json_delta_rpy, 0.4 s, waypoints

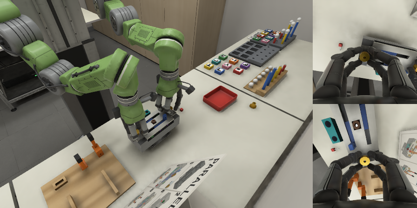R 517 -33 100, -1 0 -100, 98 -18 -1, 12, tips 19 -14 147, 18 14 146, -18 14 147, -18 -14 147. L 518 128 100, 0 0 -100, 21 -98 0, 11, tips 19 14 147, 18 -13 147, -18 -14 146, -18 14 147. Base. Camera 857 -203 582, -56 45 -69, 66 75 -6

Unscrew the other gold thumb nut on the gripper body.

{"right": {"position": {"x": 0.1, "y": 0.0, "z": 0.2}, "rotation": {"roll": 0.0, "pitch": 0.0, "yaw": 0.1}, "grip": 0.00, "thumb": {"thumb_x": 0.0, "thumb_y": 6.7, "thumb_z": 0.0}, "index": {"index_x": 0.0, "index_y": -5.0, "index_z": 0.0}, "middle": {"middle_x": 0.0, "middle_y": -6.1, "middle_z": 0.0}, "ring": {"ring_x": 0.0, "ring_y": 6.3, "ring_z": 0.1}}, "left": {"position": {"x": 0.2, "y": 0.0, "z": -0.1}, "rotation": {"roll": 0.0, "pitch": 0.0, "yaw": 0.1}, "grip": 0.00, "thumb": {"thumb_x": 0.0, "thumb_y": -6.7, "thumb_z": 0.0}, "index": {"index_x": 0.0, "index_y": 6.8, "index_z": 0.1}, "middle": {"middle_x": 0.0, "middle_y": 5.9, "middle_z": 0.1}, "ring": {"ring_x": 0.0, "ring_y": -6.3, "ring_z": 0.1}}, "base": {"forward": -0.1, "left": -0.2, "turn_left": 0.0}}
